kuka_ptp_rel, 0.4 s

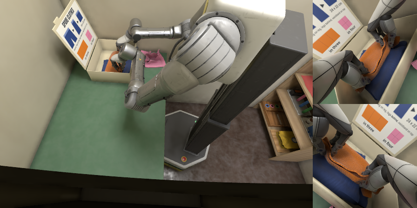R joints 18 22 -29 87 24 -56 5, 637 -200 847, -1 0 -100, 90 44 -1, 3, tips 16 37 136, 26 55 136, 6 57 136, -11 49 130. L joints 30 7 -63 78 -4 -68 67, 588 -65 850, -1 0 -100, -99 11 1, 3, tips 16 -35 135, 25 -54 136, 7 -54 137, -11 -52 131. Torso joints 912. Base. Camera 88 538 1654, 17 -47 -87, -92 -39 3

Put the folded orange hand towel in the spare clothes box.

R: PTP_REL {A1 0.10, A2 -0.02, A3 -0.09, A4 -0.59, A5 -0.01, A6 -0.33, A7 0.08}
R: GRIP(0.0)
L: PTP_REL {A1 0.14, A2 -0.62, A3 0.03, A4 -1.10, A5 0.54, A6 0.08, A7 -0.07}
L: GRIP(0.0)
